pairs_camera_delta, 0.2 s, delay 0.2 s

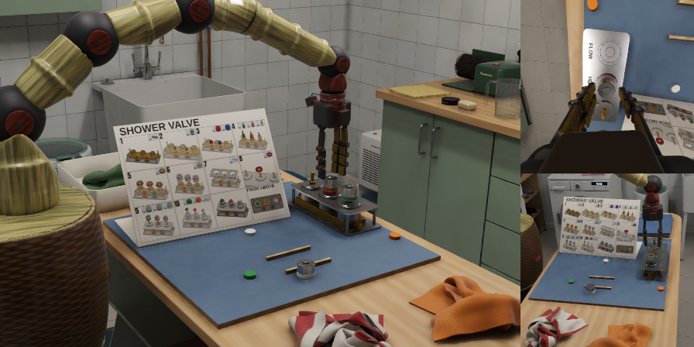R 182 -12 1923, 0 95 32, -77 21 -61, 48. Base. Camera 755, 1 -95 -32

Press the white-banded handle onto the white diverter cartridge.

position x=-22 y=+3 z=-92 rotation rx=+0.3 ry=+3.2 rz=+1.4 grip=+7 | base forward=+0 left=+0 turn_left=+0.0
